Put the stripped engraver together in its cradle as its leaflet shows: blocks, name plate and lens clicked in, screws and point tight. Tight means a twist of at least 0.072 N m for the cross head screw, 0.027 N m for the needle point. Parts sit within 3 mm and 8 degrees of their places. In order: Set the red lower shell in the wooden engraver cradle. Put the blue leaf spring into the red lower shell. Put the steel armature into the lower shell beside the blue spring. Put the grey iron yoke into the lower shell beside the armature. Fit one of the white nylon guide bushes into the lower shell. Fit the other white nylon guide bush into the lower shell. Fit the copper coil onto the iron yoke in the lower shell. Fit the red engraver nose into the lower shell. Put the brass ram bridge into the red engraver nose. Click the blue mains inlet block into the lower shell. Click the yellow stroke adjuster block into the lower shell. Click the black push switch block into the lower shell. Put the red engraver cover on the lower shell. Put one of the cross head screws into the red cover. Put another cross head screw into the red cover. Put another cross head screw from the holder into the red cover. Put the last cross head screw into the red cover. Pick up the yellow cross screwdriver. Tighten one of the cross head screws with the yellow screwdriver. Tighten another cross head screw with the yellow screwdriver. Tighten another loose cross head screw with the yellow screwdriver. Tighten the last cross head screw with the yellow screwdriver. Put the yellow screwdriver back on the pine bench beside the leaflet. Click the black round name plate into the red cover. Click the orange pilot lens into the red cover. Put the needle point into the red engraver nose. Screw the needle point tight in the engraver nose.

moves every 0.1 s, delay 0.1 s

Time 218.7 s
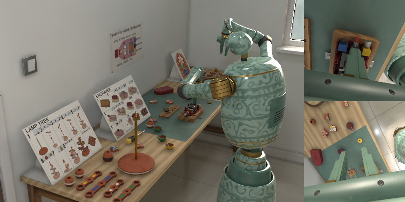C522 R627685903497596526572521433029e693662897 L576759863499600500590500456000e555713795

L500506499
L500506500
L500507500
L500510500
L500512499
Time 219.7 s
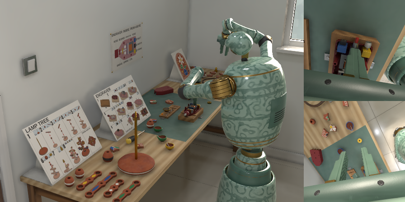C522 R627685903497596526572521433029e693662897 L576761863499600500590501456000e555714795

L500489500
L500471500
L500470499
L500486499
hold
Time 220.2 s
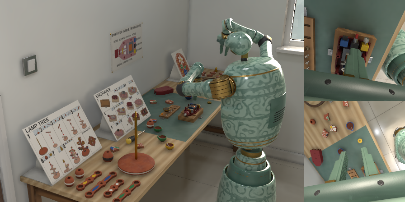C522 R627684903497596526571521433029e693662897 L576752863499600500590501456000e553708796

L500500500
R500500500500500500540 L500499499
R499508505499502500540 L495491493500496500500
R497520514498504501540e503509502 L488479484500489501500
R495531522497507502531e504514503 L481472475500481502500
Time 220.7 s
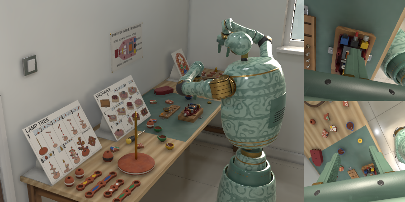C522 R626687905497597525570520432069e693664898 L575749861499600500592501460000e549705794

R494536527496510502500e501520505 L476469468500474502500
R494540529495513502500e498522506 L473469465501469503500
R493541529495514503500 L473472465501466503500
R493541529495515503500 L474475466501466503500
R493541529494516502500 L475476467501466503500
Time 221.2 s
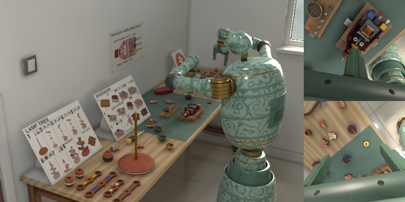C522 R623708920498599517553515417100e692675900 L562733844494600501599506512000e532689779

R494542529494516502500 L476477468501465503500
R494541529494516502500 L477478469502465502500
R493541529495516501500 L478478470503466503500
R493541529495515501500 L478478471503466503500
R494539528496513501500 L478479471503466503500
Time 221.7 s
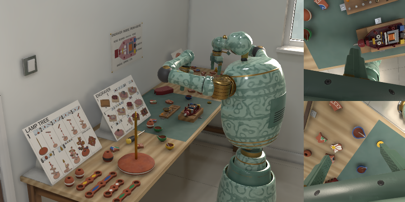C522 R620728935500600506528506404100e685683902 L551723829489599501576508564000e525676765

R494536526497510500500 L478479471504466503500
R495530522498507500500 L479478471505466503500
R495525519500505500500 L478478471505466503500
R497516512 L478478470505466503500
R499506505 L478477469505466503500
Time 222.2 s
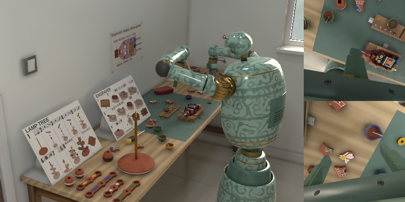C522 R617746948500600499512499401100e672691902 L539711814483599502523503597000e522662747

L477476468506466503500
L476475467507466504500
L474474465507466504500
L472473464507467503500
L473473464507470502500
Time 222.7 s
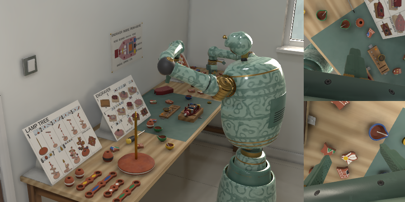C522 R617748949500600500511500401100e671691902 L525697795476597501456488589000e526652722

L474474465506474503500
L477477469504481502500
L482481474502488501500
L488487483501494501500
hold
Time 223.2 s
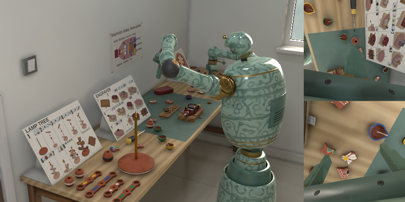C522 R616748949500600500511500401100e671691902 L513686779474596501429479567000e530652709

hold
hold
hold
B501497505
B505489516
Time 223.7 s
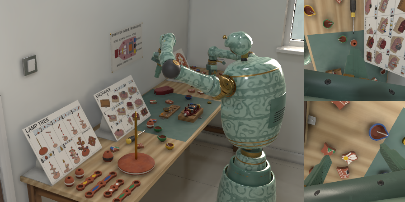C522 R616748949500600501511500401100e670691902 L513685778473596501428479566000e531652709

R500500500 B510478530
R500501501499500500500 B514469543
B518461554
B521455564
B523451570
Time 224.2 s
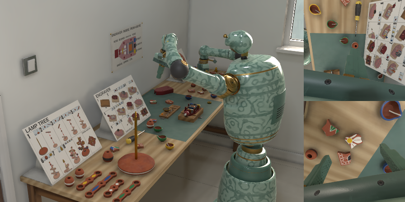C522 R593748958500600500526500403100e651691922 L517685773473596497419479555000e547652707

B524449573
B525449574
B524451570
B521455563
B518461555
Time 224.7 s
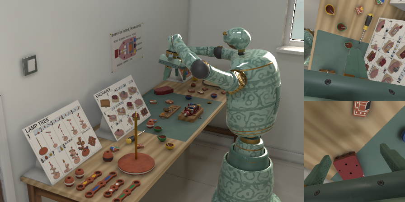C522 R555748964500600500549500413100e623691941 L525685766475596491408479534000e568652709

B514469543
B510479530
B505489516
hold
hold
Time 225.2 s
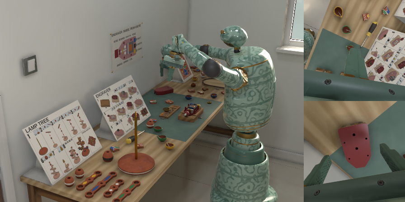C522 R531748963500600500561500420100e602691950 L530685763476596487404479520000e581652712

hold
hold
R499515499500501500500
R499529497500502500500
R499535497500502500500
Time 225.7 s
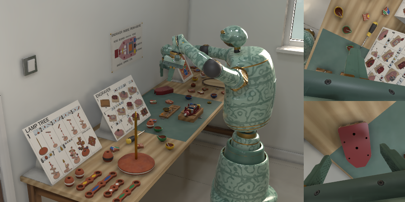C522 R531752962500600500560500420100e601694949 L530685763476596487404479520000e581652712

R499534498500502501500
R500528499500502501500
R500521499
R500516499
R500514499
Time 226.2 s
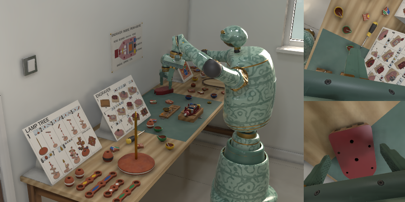C522 R531767962500600500557500418100e600700947 L530685763476596487404479520000e581652712

R501512500
R500511500
hold
R500502500
R501499500
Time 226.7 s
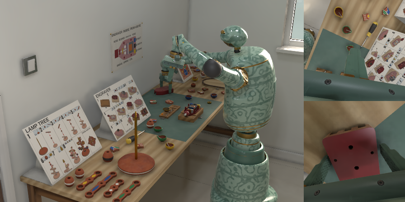C522 R531773961500600500557500418100e599703945 L530685763476596487404479520000e581652712

hold
hold
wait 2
R500499500
R499499500
hold
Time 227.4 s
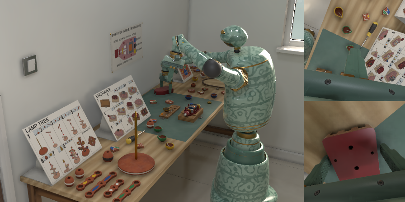C522 R531773961500600500557500418100e600703945 L530685763476596487404479520000e581652712

hold
hold
R501499500500500500493
hold
R500499500500500500493
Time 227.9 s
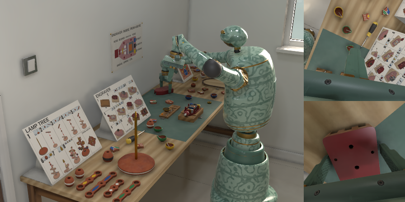C522 R530773961500600500557500418093e599703945 L530685763476596487404479520000e581652712

hold
R500500500500500500493
R501500500
hold
hold
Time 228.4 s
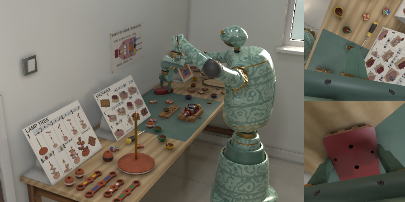C522 R530773961500600500557500418084e599703945 L530685763476596487404479520000e581652712

R501495500500500500493
R500485500
R500473499
R501463498
R503457493500499500500e508478510
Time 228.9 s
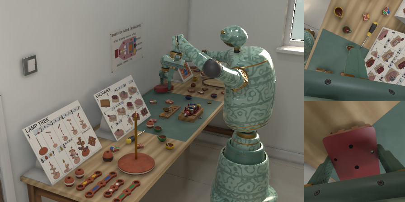C522 R530765961500600500557500418084e600701946 L530685763476596487404479520000e581652712

R507456483500497500500e510477512
R513465471500496499500e515482513
R518479460499495499500
R520490453499494499500
R520496451499494499500
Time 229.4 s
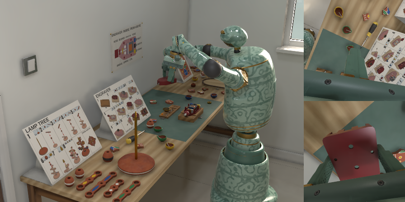C522 R537748944499600501564501423084e609691954 L530685763476596487404479520000e581652712

R521499450499493499500
R521500449499492499500
R521500449499492500500
R521499450499492500500
R521499450499492499500
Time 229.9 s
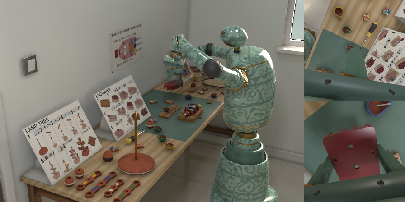C522 R547748920499600501573501431084e610691955 L530685763477596487404479520000e581652712

R521500450499492499500
R521500450499492500500
R521499449499492500500
R521499450499492499500
R521500450499492499500
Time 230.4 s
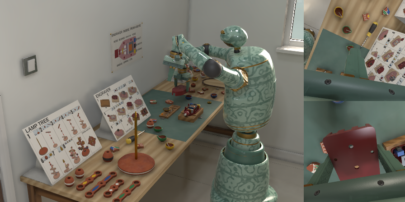C522 R558748893499600500582501443084e604690951 L530685763476596487404479520000e581652712

R521500450499493500500
R521500450499493500500
R520502453500494500500
R518505456500495500500
R516509462499497500500
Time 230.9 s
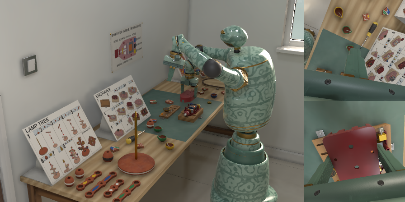C522 R568749867499600500588501453084e589689938 L530685763476596487404479520000e581652712

R513512470499498500500
R509510481
R504505492
hold
hold
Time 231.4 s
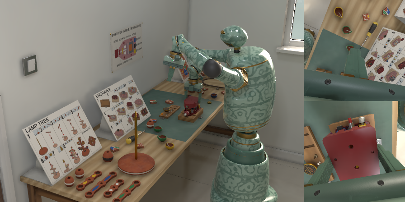C522 R573753856500600500590500456084e582692927 L530685763476596487404479520000e581652712

hold
R501500499
R502501498500501500500
R502503497
R501504498
R501504499
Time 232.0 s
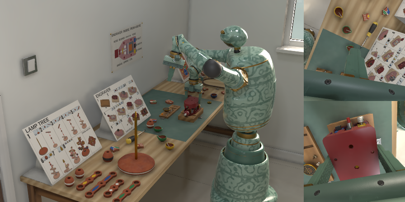C522 R573754855500600499589500455084e581693927 L530685763476596487404479520000e581652712

R501503500
R500502500
R500502500
R501502501
R501502502
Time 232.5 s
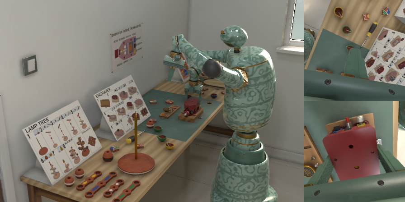C522 R573756855500600499589500455084e581694926 L530685763476596487404479520000e581652712

R502503502
R502504501
R501505500
R500505500
R500504500
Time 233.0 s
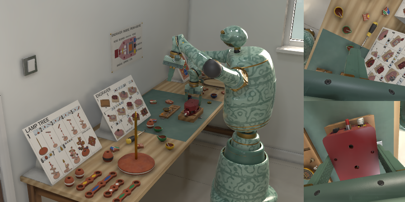C522 R573759856500600499589500455084e582696927 L530685763476596487404479520000e581652712

R500504499
R500505499
R500504500
R500502500
R501502500
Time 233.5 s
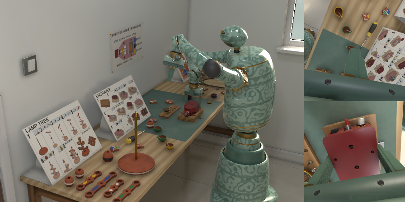C522 R573761856500600500589500455084e582698927 L530685763476596487404479520000e581652712

R501502500
R500502500
R500502500
R500502500
hold
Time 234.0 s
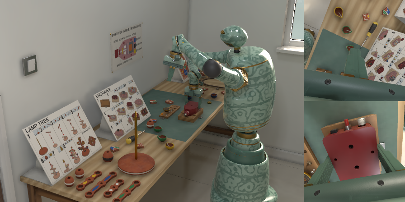C522 R573763856500600499589500455084e582699926 L530685763476596487404479520000e581652712

R501501500
R500499500
hold
hold
hold
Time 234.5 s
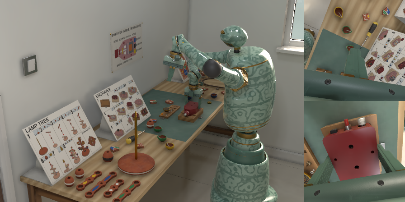C522 R573763856500600499589500455084e582699926 L530685763476596487404479520000e581652712

hold
hold
R501500500500500501510
R501500500500500501505
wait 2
R500498500
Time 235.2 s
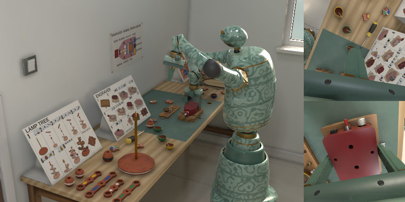C522 R573763856499600499589501455089e582699927 L530685763476596487404479520000e581652712

R500494500
R500490500
R500486500
R501482500
R501480500
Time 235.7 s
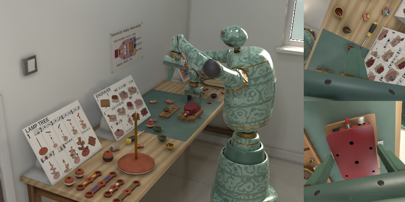C522 R573758856499600499589501455089e582696927 L530685763476596487404479520000e581652712

R501484500
R500492500
hold
hold
hold
hold
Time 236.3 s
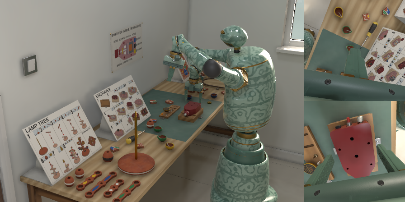C522 R573753856499600499589501455089e581691927 L530685763476596487404479520000e581652712

hold
R501500501
hold
R501500500
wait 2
R487493496500511499460
R472487492500522499460
R466488489500529500460
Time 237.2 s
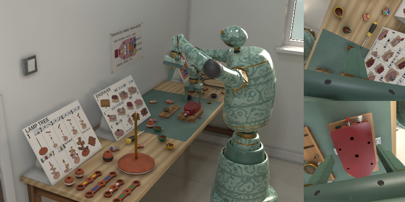C522 R569751855500600499584500445055e580688925 L530685763476596487404479520000e581652712

R467492489500533500468
R469496490500534500500
R470498491500534500500e493495484
R470499491500534500500
R471501491500535500500
